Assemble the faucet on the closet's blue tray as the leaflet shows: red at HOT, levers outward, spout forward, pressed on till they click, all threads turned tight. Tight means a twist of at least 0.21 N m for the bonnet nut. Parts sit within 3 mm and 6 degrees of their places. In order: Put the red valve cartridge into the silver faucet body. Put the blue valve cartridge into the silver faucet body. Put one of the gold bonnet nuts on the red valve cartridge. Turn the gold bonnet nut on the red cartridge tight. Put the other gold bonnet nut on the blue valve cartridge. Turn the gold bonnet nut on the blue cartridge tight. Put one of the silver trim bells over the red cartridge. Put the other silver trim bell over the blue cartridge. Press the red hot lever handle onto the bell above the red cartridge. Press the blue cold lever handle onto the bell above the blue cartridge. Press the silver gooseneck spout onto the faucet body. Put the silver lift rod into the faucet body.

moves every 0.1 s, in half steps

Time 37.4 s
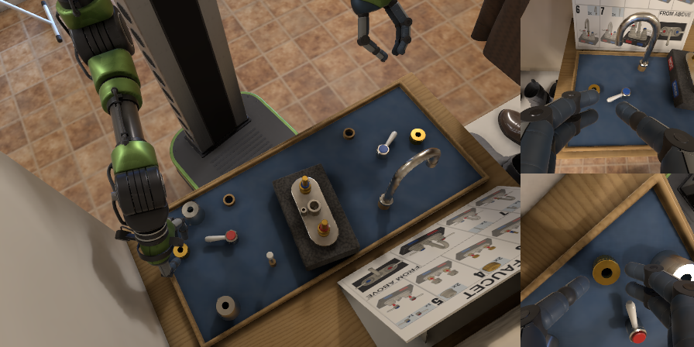C564 R432717309502599514509486599037t500472645i512527647m488526646e405652400 L549677399531564430409500459017t500518645i512483647m488484647e473651489

R499538504
R499530504
hold
R500508503
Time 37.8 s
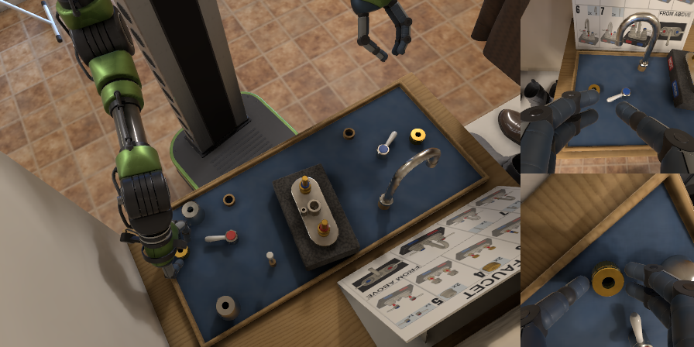C564 R432722309502599514509486599037t500472645i512527647m488526646e405652400 L549677399531564430409500459017t500518645i512483647m488484647e473651489

hold
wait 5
R497500500
hold
hold
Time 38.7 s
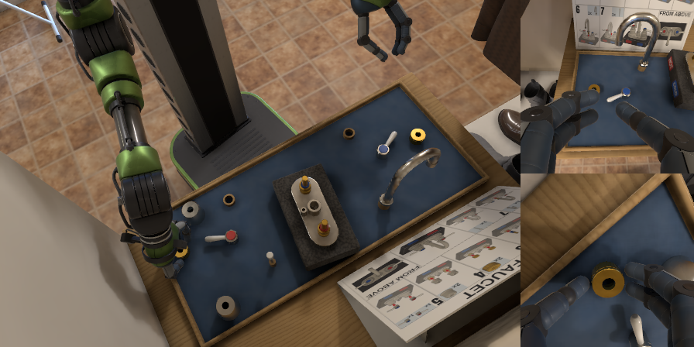C564 R431722309502599514509486599037t500472645i512527647m488526646e405652400 L549677399531564430409500459017t500518645i512483647m488484647e473651489

R499498502
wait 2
Rt500504500i500495500m500495500
R499498502499502502500
Rt500504500i500495500
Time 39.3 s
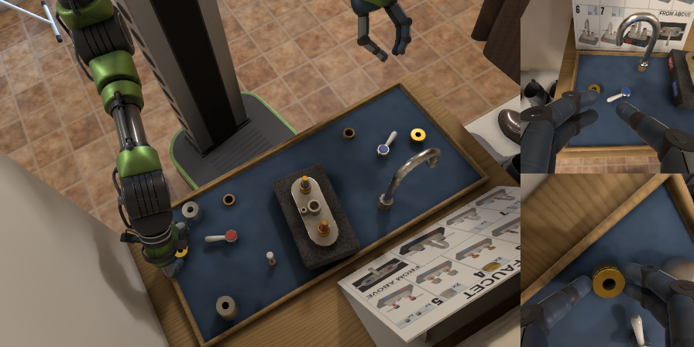C564 R431722309501599514510486599030t500476645i512523647m488523646e405652400 L549677399531564430409500459017t500518645i512483647m488484647e473651489

Rt500504500i500495500m500495500
R499498502500500500500t500504500i500495500m500495500
Rt500499500i500499500m500499500
R499492502t500503499i500497499m500498499
R499486502t500508498i500494498m500495498
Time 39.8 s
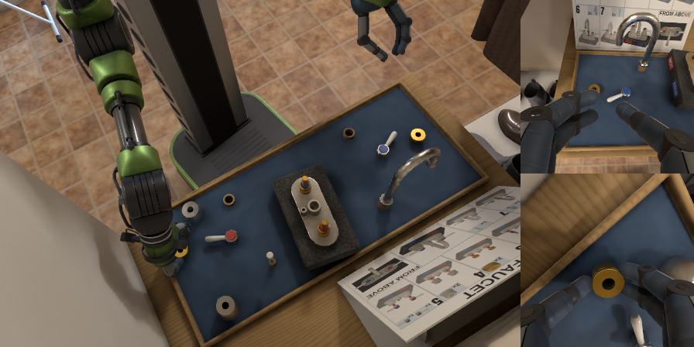C564 R431722309501599514510486599028t500476645i512521647m488521647e405652400 L549677399531564430409500459017t500518645i512483647m488484647e473651489

R499476502t500511496i500492497m500493497
R500468503m500493498
R500464503t500510497i500491497m500492498
R500464503
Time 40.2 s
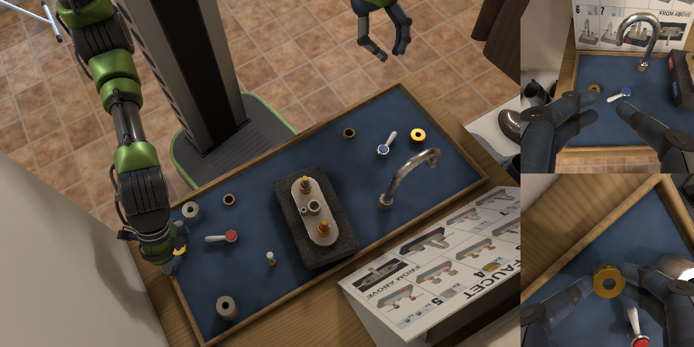C564 R431718309501599514510486599025t500479644i512520646m488520646e405652401 L549677399531564430409500459017t500518645i512483647m488484647e473651489

R499474502
hold
hold
hold
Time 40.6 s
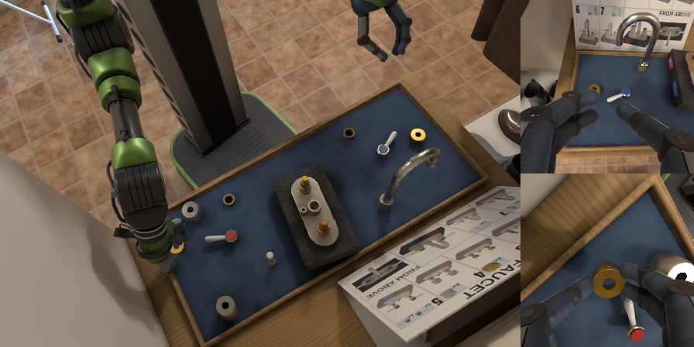C564 R431715309501599514510486599025t500479645i512520646m488520646e405652401 L549677399531564430409500459017t500518645i512483647m488484647e473651489

hold
R532484505500496500500
R566468506500492500500
R608448509500488500500
R633436508500484500500
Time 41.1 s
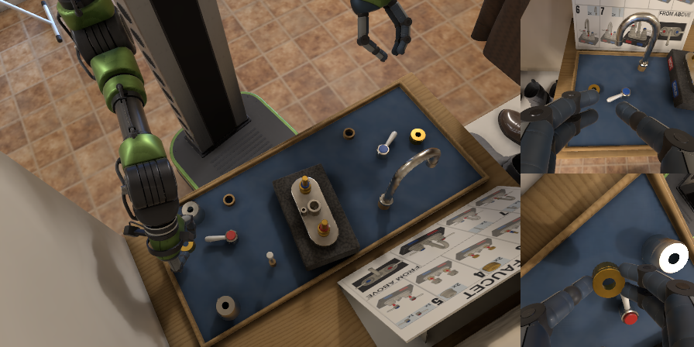C564 R437712310501599514507486599025t500479645i512520646m488520646e406652399 L548677399531564430409500459017t500518645i512483647m488484647e473651489

R648428509500482500500 L500500503
R655424510500480500500
R655424513500478500500
R655426513500474500500
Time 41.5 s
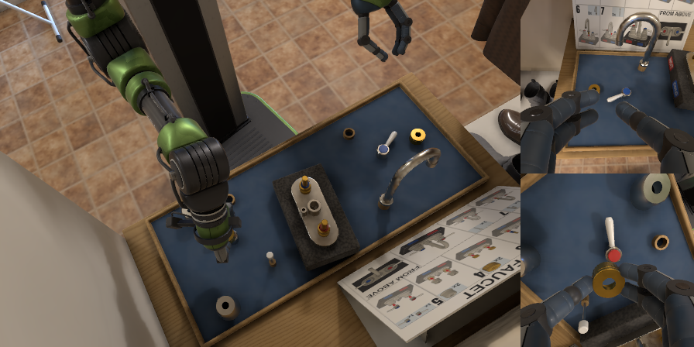C564 R464699311498599513496487599025t500479645i512520646m488520646e415650392 L549677399531564430409500459017t500518645i512483647m488484647e473651489

R658432513500472500500
R661438512500472500500
R664450512500470500500
R661466512500470500500
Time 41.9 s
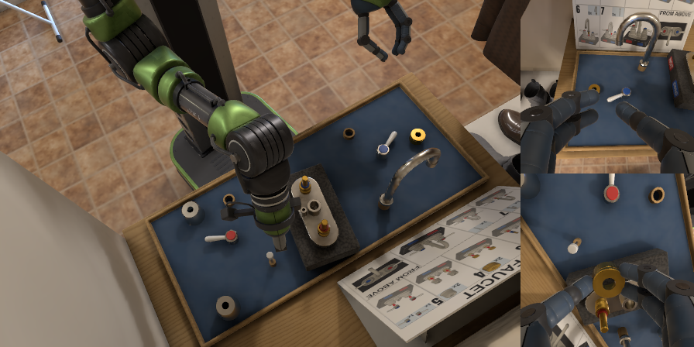C564 R490690313496599513480487597025t500479645i512520646m488520646e429644383 L549677399531564430409500459017t500518645i512483647m488484647e473651489

R635490512500474500500
R602510509498480499500
R558516507498488499500
hold
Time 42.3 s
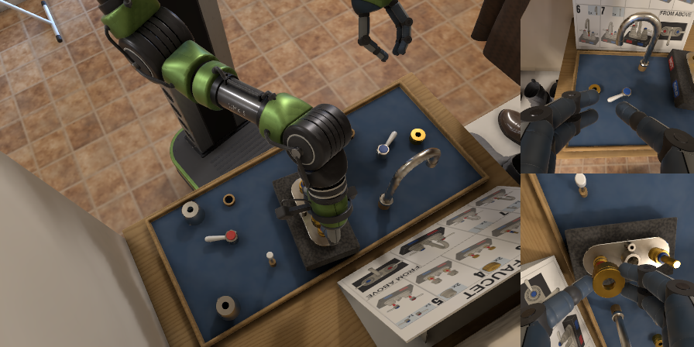C564 R509690314493599512468487594025t500479645i512520646m488520646e440638379 L549677399531564430409500459017t500518645i512483647m488484647e473651489

R506502502
hold
hold
hold
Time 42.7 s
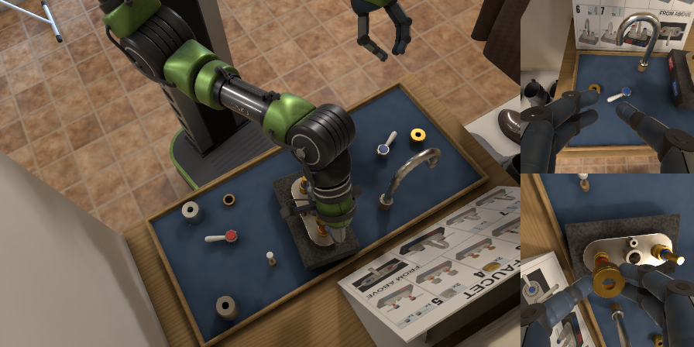C564 R510690314494599512467487594025t500479645i512520646m488520646e441638379 L549677399531564430409500459017t500518645i512483647m488484647e473651489

hold
R497506500
R497514500
R497526500
R500534500
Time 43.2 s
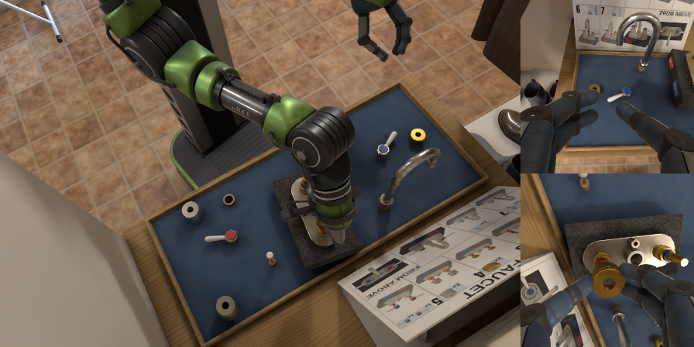C564 R510692314494599512467487594025t500479645i512520646m488520646e441638379 L549677399531564430409500459017t500518645i512483647m488484647e473651489

R499534502
R499530502
hold
R497508500
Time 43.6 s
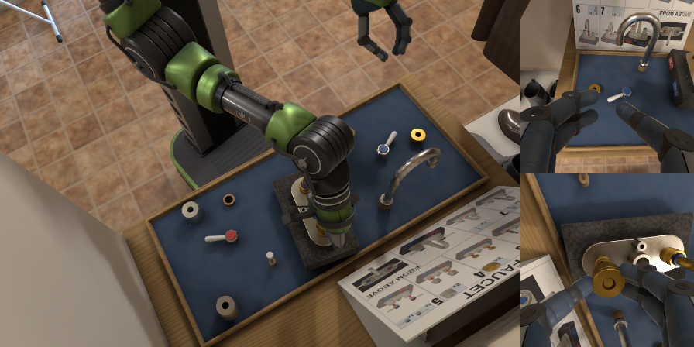C564 R510698314494599512468487594025t500479645i512520646m488520646e441638379 L549677399531564430409500459017t500518645i512483647m488484647e473651489

hold
hold
hold
R499508502
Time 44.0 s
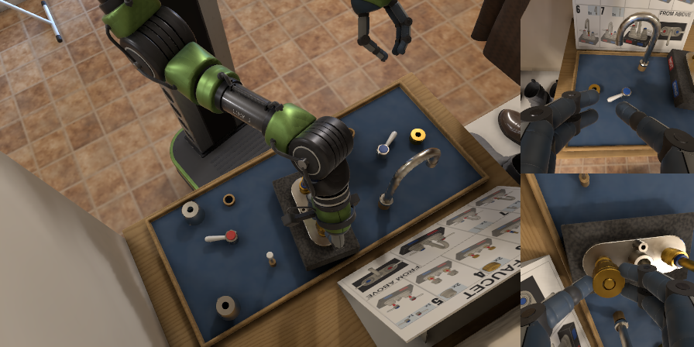C564 R510698314494599512468487594025t500479645i512520646m488520646e441638379 L549677399531564430409500459017t500518645i512483647m488484647e473651489

R499516502
R499522502
R499522502
R499520502
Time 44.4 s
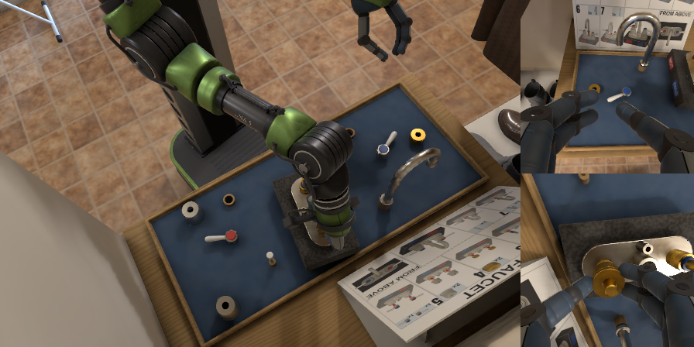C564 R510702314494599512468487594025t500479645i512520646m488520646e441637379 L549677399531564430409500459017t500518645i512483647m488484647e473651489

R499516502500506500500
R497510500501536498500
R496504502501572498500
R496502502500608500500
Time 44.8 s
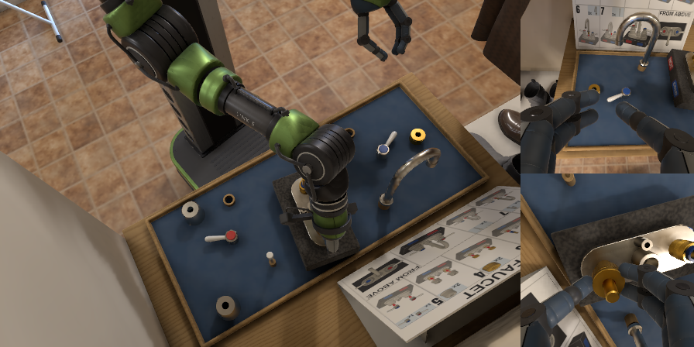C564 R510703314497599513489486598024t500479645i512520646m488520646e442637378 L549677399531564430409500459017t500518645i512483647m488484647e473651489

R496502502499630502500
R496502502499642502500
R496502502499646502500
R495500503499648502500
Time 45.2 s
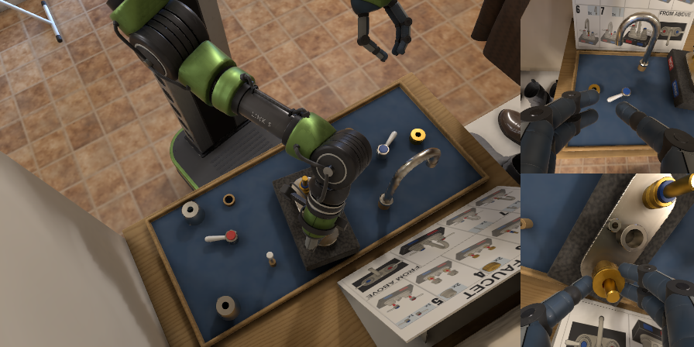C564 R510703314508599512561486578024t500479645i512520646m488519646e448631374 L549677399531564430409500459017t500518645i512483647m488484647e473651489

R496500505499648502500
R496500505499648502500
R496502505500648503500
R498500506502648501500
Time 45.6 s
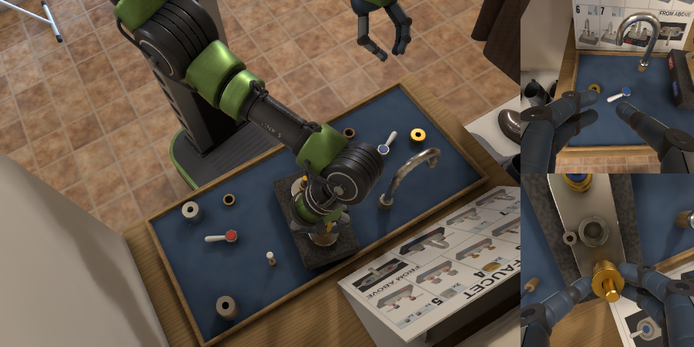C564 R509703314514599502599486508024t500478645i512519646m488519646e454624368 L549677399531564430409500459017t500518645i512483647m488484647e473651489

R498500506502648501500
R499500504502648501500
R499500504503648500500
R501500506503648500500
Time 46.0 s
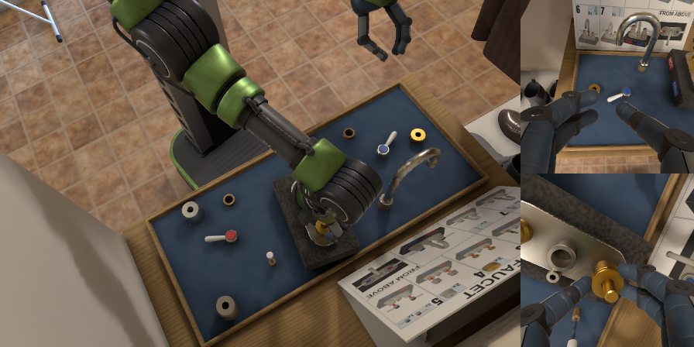C564 R509703315511599491573486433024t500478645i512519646m488519646e456618363 L549677399531564430409500459017t500518645i512483647m488484647e473651489

R501502506503648500500i500493498m500494498
R502502504501648498500
R502502504501648498500
R503502502501648498500
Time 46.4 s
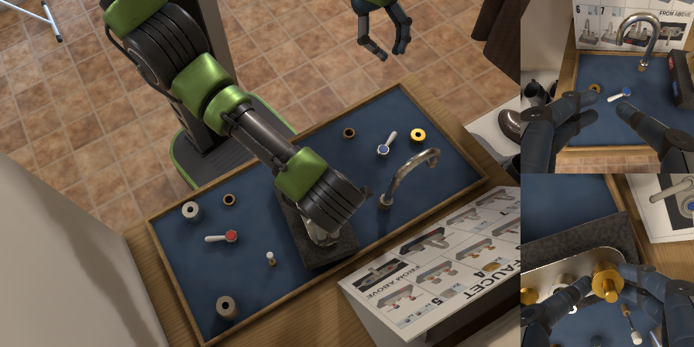C564 R510703315501599486501486401024t500478645i512519646m488519646e450623363 L549677399531564430409500459017t500518645i512483647m488484647e473651489

R503502502502648497500
R503502502501648496500
R503502500500648497500
R503502500500648497500
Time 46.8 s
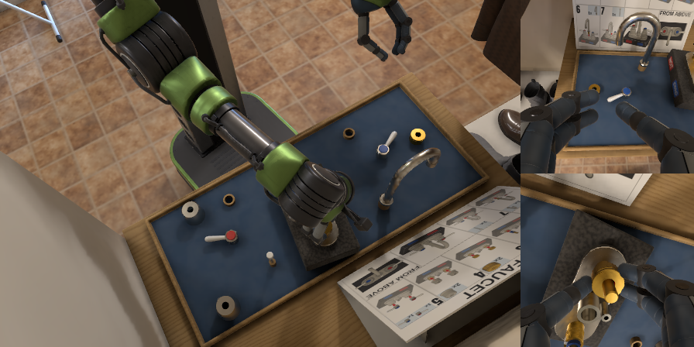C564 R510704315490599490429486431024t500478645i512519646m488519646e443631368 L549677399531564430409500459017t500518645i512483647m488484647e473651489

R503502500500648497500
R501502498500648497500
R501502498498648496500
R501502498497640498500
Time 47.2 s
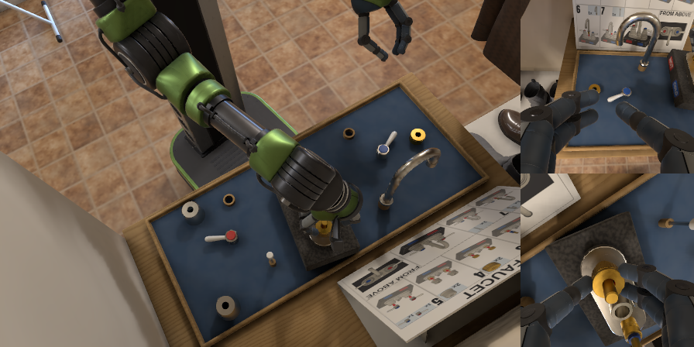C564 R510704315486599500401486506024t500478645i512520646m488519646e439637375 L549677399531564430409500459017t500518645i512483647m488484647e473651489

R501500498497624498500
R501500498497586498500
R500500500
hold
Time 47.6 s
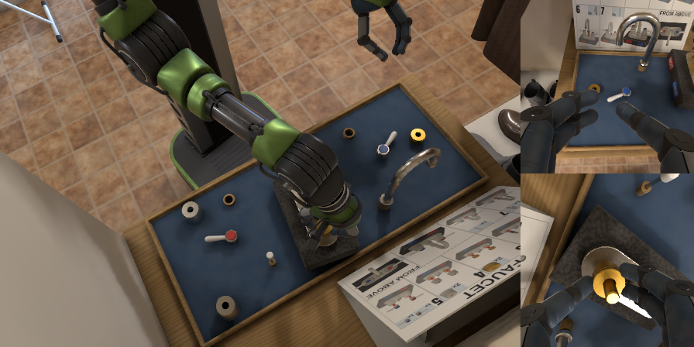C564 R510704314488599505414487549024t500479645i512520646m488520646e438639378 L549677399531564430409500459017t500518645i512483647m488484647e473651489

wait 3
Rt500505499i500496499m500496499
Rt500499500i500499500m500499500
Rt500498500i500501500m500501500
Rt500497500i500503500m500503500
hold
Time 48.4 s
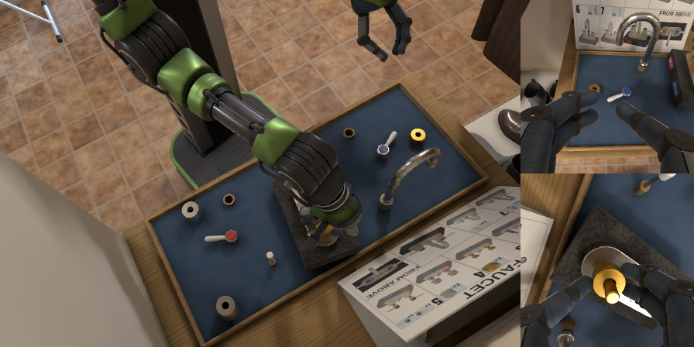C564 R510704314488599505414487550029t500477645i512522647m488522647e438639378 L549677399531564430409500459017t500518645i512483647m488484647e473651489

hold
R499500502500482500500
R498500503500448500500
R496498505502410501500
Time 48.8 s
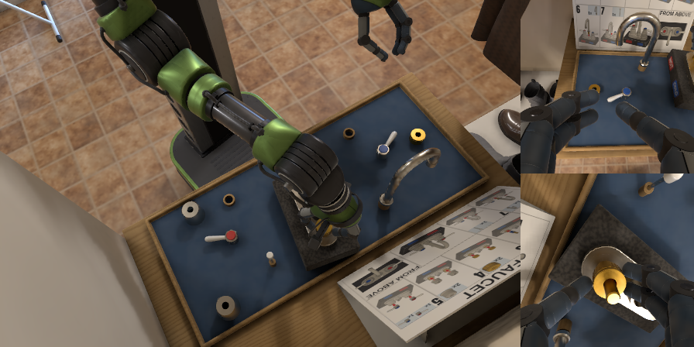C564 R510704315487599504410487542031t500476645i512524647m488523647e438639378 L549677399531564430409500459017t500518645i512483647m488484647e473651489

R496498505503382500500i500501500m500501500
R498496503501366498500t500499500
R499496502501358498500
R500498503501354498500
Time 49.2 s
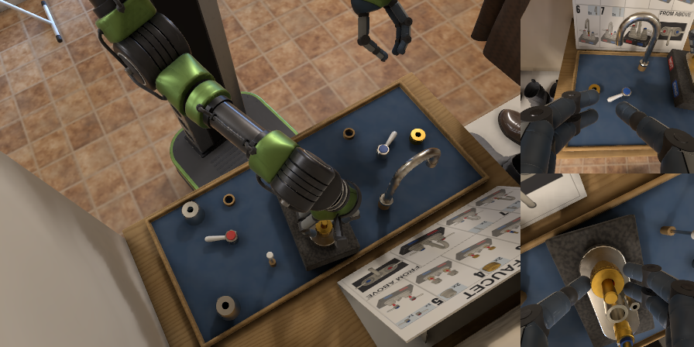C564 R510704315486599495404485475033t500475645i512525647m488524647e439636374 L549677399531564430409500459017t500518645i512483647m488484647e473651489

R499496502503354500500
R498496503503354500500
R498496503503354500500
R498496503503356500500
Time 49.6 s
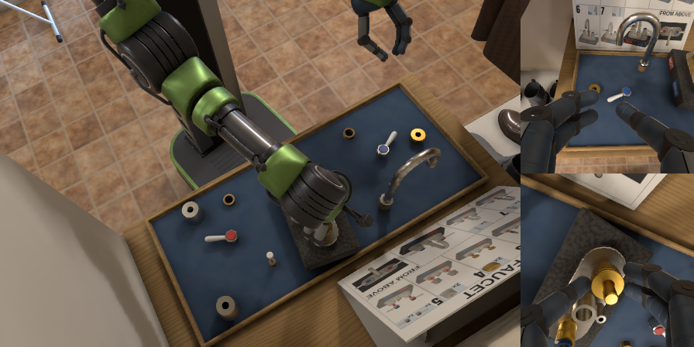C564 R510704315494599487453485413033t500474645i512525647m488524647e445630367 L549677399531564430409500459017t500518645i512483647m488484647e473651489

R496496505502356501500
R495496503502356501500
R495496503500356503500
R496496502500354503500
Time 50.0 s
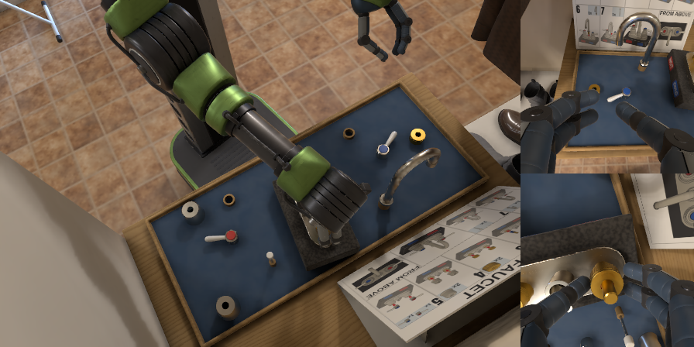C564 R510704315505599486531485406034t500474645i512525647m488524647e452622363 L549677399531564430409500459017t500518645i512483647m488484647e473651489

R496496502500354503500t500500501
R496496502500354503500
R496496502500356503500
R496496502500356503500t500501500
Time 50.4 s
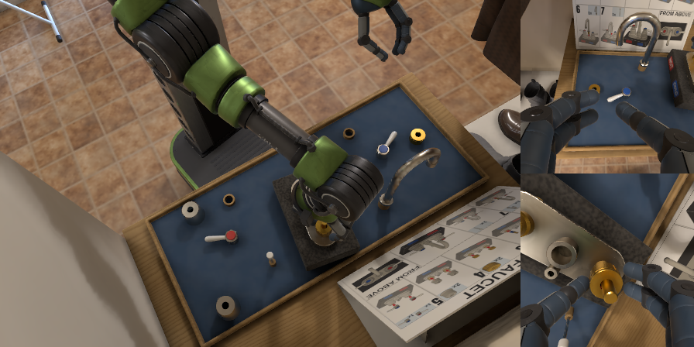C564 R510704314513599494590485458034t500474646i512525647m488524647e455620365 L549677399531564430409500459017t500518645i512483647m488484647e473651489

R496498499500356503500
R496498499499354502500
R496498499499354502500t500501499
R498498499499354502500
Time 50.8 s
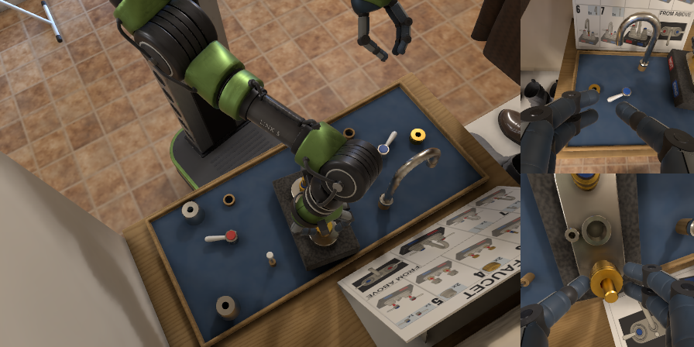C564 R510704314514599505592485536034t500474646i512525647m488524647e452627370 L549677399531564430409500459017t500518645i512483647m488484647e473651489

R498498499499356502500
R498498499499360502500
R498498499497368500500
R498498499497396500500
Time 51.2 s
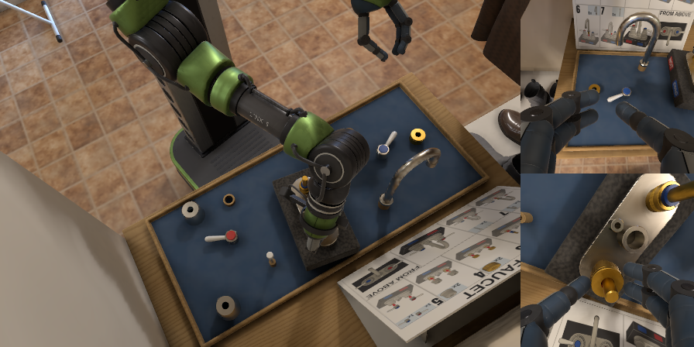C564 R510703314505599514539485591033t500474645i512525647m488524647e446633375 L549677399531564430409500459017t500518645i512483647m488484647e473651489

R497498500498436499500t500499500m500501500
hold
hold
hold
